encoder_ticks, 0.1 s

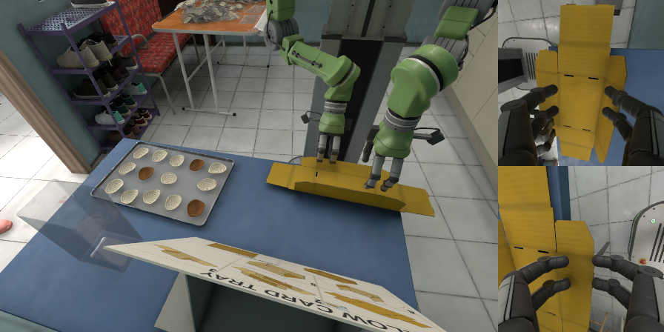R joints -42 -52 47 99 136 88 18, 336 -66 0, 45 0 -89, -89 -1 -45, 30, tips 18 -23 130, 18 23 130, -18 23 130, -18 -23 131. L joints -23 -16 60 68 120 148 -37, 439 45 89, -1 0 -100, 100 1 -1, 69, tips 18 42 145, 18 -43 146, -18 -43 145, -18 43 145. Torso joints 709. Base. Camera 901 -126 555, -65 -21 -73, -26 96 -5
1565,1455,2579,3175,3596,3048,2252,30,18,-23,130,18,23,130,-18,23,130,-18,-23,131,1787,1864,2734,2824,3411,3734,1631,69,18,42,145,18,-43,146,-18,-43,145,-18,43,145,709,0,0,2048

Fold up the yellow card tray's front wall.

1560,1453,2568,3177,3600,3026,2266,30,18,-23,131,18,23,130,-18,23,130,-18,-23,130,1814,1984,2650,2765,3458,3673,1652,70,18,42,145,18,-43,146,-18,-43,145,-18,44,146,709,0,0,2048
